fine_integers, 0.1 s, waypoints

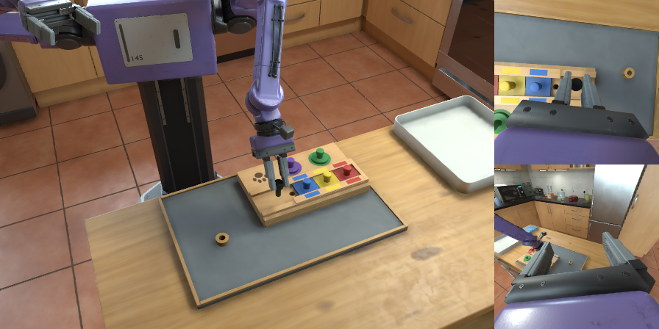R 435 -124 480, 74 66 -15, 67 -72 18, 94. L 571 280 112, 51 8 -85, 16 -99 0, 22. Camera 1353 145 901, -74 6 -67, 12 99 -4
43490,-12402,48001,-19298,-9477,-17826,9400,57053,28039,11228,-29749,-2440,-8349,2221

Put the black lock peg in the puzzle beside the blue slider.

43485,-12356,48000,-19307,-9476,-17826,9400,54842,31906,9940,-29647,-2937,-8284,1437
